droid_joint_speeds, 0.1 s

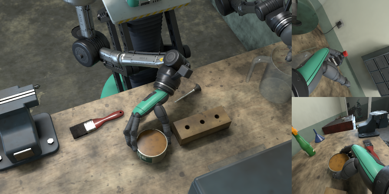R joints 15 6 -32 114 -56 -100 126, 507 -191 40, 79 -15 -59, -12 -99 9, 74, tips 15 4 125, 21 94 126, 4 93 126, -13 89 122, -27 91 109. L joints 5 17 -3 134 -3 -46 119, 541 200 220, 80 -60 9, -60 -78 16, 96, tips 15 12 123, 21 -106 124, 4 -106 125, -13 -107 122, -28 -104 102. Torso joints 271. Camera 856 -369 832, -51 23 -83, 38 93 2

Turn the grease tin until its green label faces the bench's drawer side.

[0.01, -0.03, -0.01, -0.07, -0.03, -0.03, 0.02, 0.38, 0.000, 0.000, 0.000, 0.000, 0.000, 0.000, 0.000, 0.000, 0.000, 0.000, 0.000, 0.000, 0.000, 0.000, 0.000, 0.00, 0.01, 0.01, 0.01, 0.01, -0.01, 0.00, 0.00, 0.000, 0.000, 0.000, 0.000, 0.000, 0.000, 0.000, 0.000, 0.000, 0.000, 0.000, 0.000, 0.000, 0.000, 0.000, -0.003]
